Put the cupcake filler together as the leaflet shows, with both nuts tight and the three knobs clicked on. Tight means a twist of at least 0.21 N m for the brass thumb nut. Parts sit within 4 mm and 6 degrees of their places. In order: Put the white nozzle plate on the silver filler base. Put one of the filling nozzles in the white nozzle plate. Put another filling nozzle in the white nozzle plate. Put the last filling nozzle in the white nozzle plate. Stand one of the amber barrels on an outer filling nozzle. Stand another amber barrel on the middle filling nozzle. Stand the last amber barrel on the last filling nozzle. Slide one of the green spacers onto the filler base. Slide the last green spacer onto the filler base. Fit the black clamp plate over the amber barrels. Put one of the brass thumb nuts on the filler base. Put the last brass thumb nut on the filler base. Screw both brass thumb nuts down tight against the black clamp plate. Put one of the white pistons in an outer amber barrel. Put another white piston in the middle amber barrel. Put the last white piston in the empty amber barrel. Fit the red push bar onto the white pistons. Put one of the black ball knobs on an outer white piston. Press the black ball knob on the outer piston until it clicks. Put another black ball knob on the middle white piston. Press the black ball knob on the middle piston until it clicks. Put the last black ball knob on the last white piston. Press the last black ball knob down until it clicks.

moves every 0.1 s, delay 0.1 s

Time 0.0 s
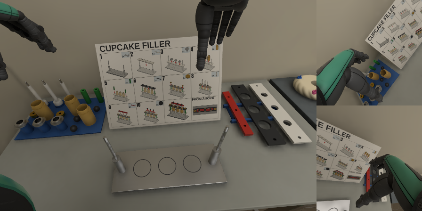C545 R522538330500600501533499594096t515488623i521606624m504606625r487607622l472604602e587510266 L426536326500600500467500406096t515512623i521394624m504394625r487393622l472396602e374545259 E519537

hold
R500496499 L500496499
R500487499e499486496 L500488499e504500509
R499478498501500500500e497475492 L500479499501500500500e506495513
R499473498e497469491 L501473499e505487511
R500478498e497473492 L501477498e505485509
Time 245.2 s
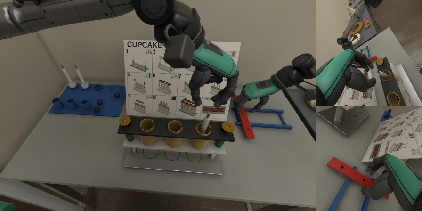C548 R584617348500600500401500511038t515520624i523574625m507573625r490540566l479540559e601547270 L523558311502600501400502493025t514473625i524433625m507433625r490460566l479461559e416525307 E511543

L468496523500489500500
L462505529500487501500
L457510532499487501500
L455511533499487500500e469506478
L455512533500487500500e471505477
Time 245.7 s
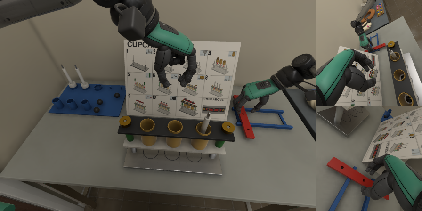C548 R584617348500600500401500511038t515520624i523574625m507573625r490540566l479540559e602547270 L504558325502600501404502472025t514473625i524433625m507433625r490460566l479461559e402527299 E511543

L456511533500487500500e475506478
L456511533500487501500e479507480
L455511533500487501500e482505481
L455512533500487501500
L455511533500487500500
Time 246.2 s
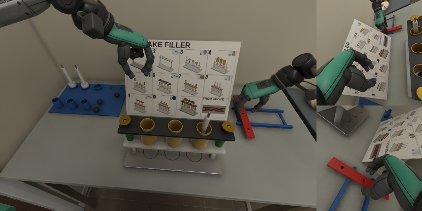C549 R584617348500600500401500510038t515520624i523574625m507573626r490540566l479540559e602547270 L480563342501600501413501450025t514473625i524433625m507433625r490460566l479461559e389529288 E511543

L455512533500487500500
L455511533500488501500
L455511533500488501500
L455511533501487501500
L455512533501487501500
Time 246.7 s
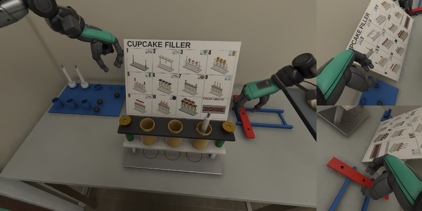C549 R584617348500600500401500511038t515520624i523574625m507573625r490540566l479540559e602547270 L455570359501600500427501431025t514473625i524433625m507433625r490460566l479461559e383532281 E511543

L455511533500487500500e500499500
L455511533500487500500
L455510533501487501500
L455512533500487501500
L456511534500487501500
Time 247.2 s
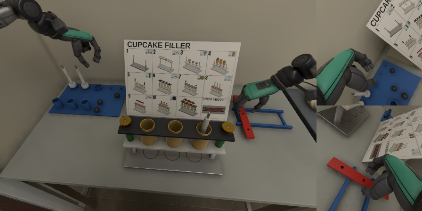C548 R584617348500600500401500510038t515520624i523574625m507573625r490540566l479540559e602547270 L431576377501600500446500416025t514473625i524433625m507433625r490460566l479461559e383533281 E511543

L456511534500487501500
L456511533501487501500
L459511531501487501500
L465512526501488501500e513501515
L474519519501491500500e511503512
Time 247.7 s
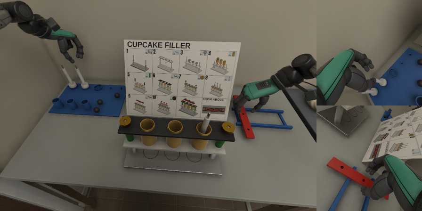C548 R584617348500600500401500511038t515520624i523574625m507573625r490540566l479540559e602547270 L409582394500600499467500406025t514473625i524433625m507433625r490460566l479461559e389536288 E511543

L485531512501496500500e509509509
L493536506
L498528502
L500515500
L501506500
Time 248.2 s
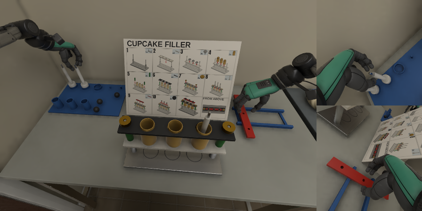C549 R584617348500600500401500511038t515520624i523574625m507573626r490540566l479540559e602547270 L402596398501600500472500404025t514473625i524433625m507433625r490460566l479461559e393539292 E511543

hold
hold
hold
L500506498
L500512497
L500515498
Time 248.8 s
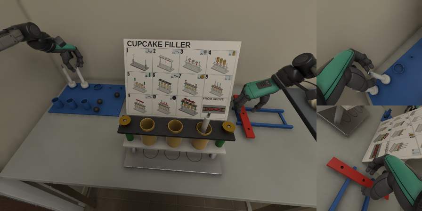C549 R584617348500600500401500511038t515520624i523574625m507573625r490540566l479540559e602547270 L403598398500600500472500404025t514473625i524433625m507433625r490460566l479461559e393540293 E511543

L501514499
L501509500
hold
hold
hold
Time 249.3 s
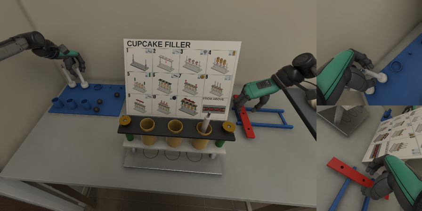C549 R584617348500600500401500510038t515520624i523574625m507573625r490540566l479540559e602547270 L403604398500600500472500404025t514473625i524433625m507433625r490460566l479461559e394542293 E511543

Lt501494500i500505500m500505500
hold
Li500505500m500505500
Lt500495500i500505500m500506500
Lt500495500i500505500m500505500
Lt500495500i500505500m500506500
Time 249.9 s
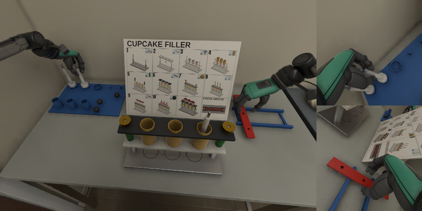C549 R584617348500600500401500511038t515520624i523574625m507573625r490540566l479540559e602547270 L403604398500600500472500404010t515466625i524440626m507441626r490460566l479461559e394542293 E511543

Lt500500499i500506500m500501500
Li500504500
Lt500491497i499503498m499505497r500500499
Lt501483496i498503498m499507497r500500497l500499498
Lt501484496l501500497
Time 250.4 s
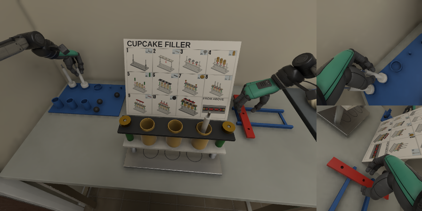C549 R584617348500600500401500511038t515520624i523574625m507573626r490540566l479540559e602547270 L403604398500600500472500404006t515465624i524445625m506443625r490460565l479461559e394542293 E511543

Li499505498m500507497r500500497l501499497
L500496500t500488496r500500497l501499497
L500489500r500500497
L504482496500502500500r500500497l500500498
L512479489500504500500r500499497l500500498
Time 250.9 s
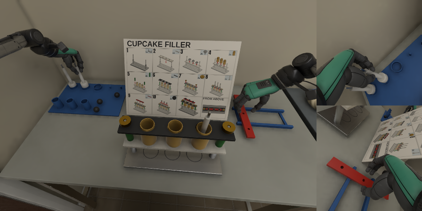C549 R584617348500600500401500510038t515520624i523574625m507573626r490540566l479540559e602547270 L403601398500600500472500404005t516463625i524444625m506442626r490460560l479460555e394542292 E511543

L522478480500508500500
L532480472500511500500t500487495i498506498m499509496r500499498l500499498
L539482467499514500500t500485495i498507498r500499498
L542482465499515499500t500484494i498508497m499510495e486491482
L542482465499515499500t500483494r499499499l500499499e489491485
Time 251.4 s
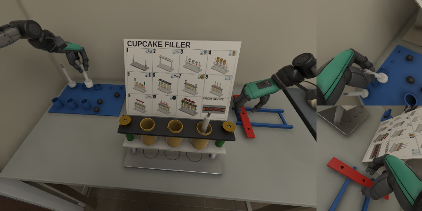C549 R584617348500600500401500511038t515520624i523574625m507573625r490540566l479540559e602547270 L418591385499600500455500411004t516462624i524444625m506442626r490458557l479459552e386538284 E511543

L542482464499515499500r499499499
L542482464499516499500
L542482464499516500500
L543481464500515500500
L543481464499515499500
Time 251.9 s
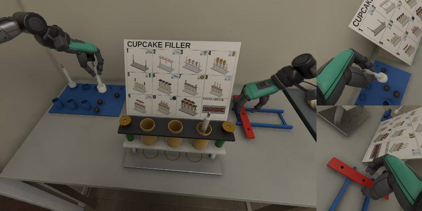C548 R584617348500600500401500510038t515520624i523574625m507573625r490540566l479540559e602547270 L440582367499600500432500427004t515462624i523444625m505442626r490457556l478458551e381535278 E511543

L542481464499515499500
L542482465499515499500
L542482465499515500500
L543482465499516500500e505494509
L542481464499516499500t500486495i499506498m501509496e507493511
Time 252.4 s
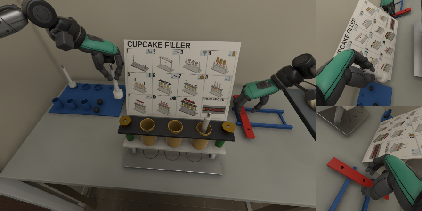C548 R584617348500600500401500510038t515520624i523574625m507573626r490540566l479540559e602547270 L462572348499600500415500448004t515462624i523444625m505442626r490457556l478458551e381534278 E511543

L541481464500515499500t500484494i499507497e508494512
L541482465500515500500m500510495
L542482465499515500500t499486495i498506498m499509496
L542482465499515500500t499488496i498504499m499508497
L541482465500515499500
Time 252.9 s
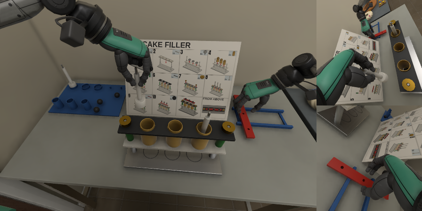C548 R584617348500600500401500510038t515520624i523574625m507573625r490540566l479540559e602547270 L484562329500600500404500473004t515462624i524444625m506442626r490457556l478458551e387530286 E511543

L540483465500515499500i499506498e523491522
L539482467500514500500t499487495m500509495e524489522
L534487471499512500500t500485494i499507497m500510495e525490520
L527495477499510500500t500483494i498508497m500511495
L517504485499507499500i498507497m499510495
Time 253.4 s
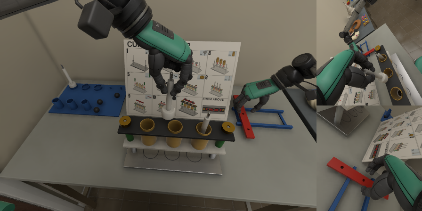C548 R584617348500600500401500511038t515520624i523574625m507573625r490540566l479540559e602547270 L504555313499600500400499498004t515463624i524445625m507442626r490457556l478458551e399526298 E511543

L508510493500503499500t499488496i499504498m499508496
L502511497
hold
L500501500
hold
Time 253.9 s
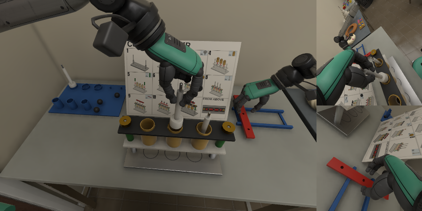C548 R584617348500600500401500510038t515520624i523574625m507573625r490540566l479540559e602547270 L507558310500600500400500502005t515463624i524444625m506442626r490457556l478458551e403527300 E511543

L500500500
L499501499501500499500
L498503497503500499500
L498505497504500499500
L499506498
L499509499
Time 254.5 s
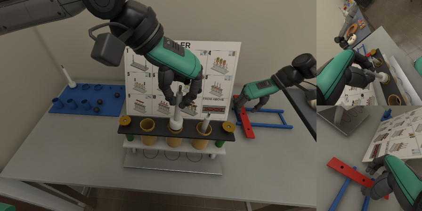C548 R584617348500600500401500511038t515520624i523574625m507573625r490540566l479540559e602547270 L507560309501600503400501502005t515463624i524444625m506442626r490457556l478458551e401528299 E511543

L500513500
L500519500
L500526499i499505499
L499530499t500486495i498506498m500509496
L499531499t500484494m500510496
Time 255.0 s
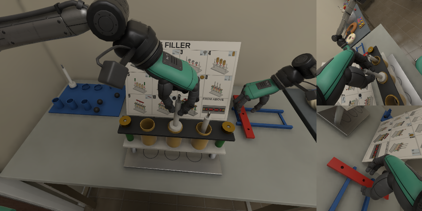C548 R584617348500600500401500511038t515520624i523574625m507573625r490540566l479540559e602547270 L507568309501600504400501502004t515463624i524444625m506442625r490457556l478458551e400531299 E511543

L499527500t500483494i498507498
L500521500e497505499
L500514499
L499508499500500500500
L499504500
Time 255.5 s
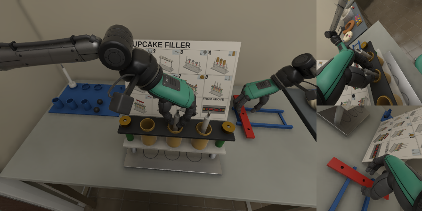C548 R584617348500600500401500510038t515520624i523574625m507573625r490540566l479540559e602547270 L507578309501600504400501502004t515463624i523445625m507442626r490457556l478458551e400534298 E511543

hold
hold
L500502501
L499502502
hold
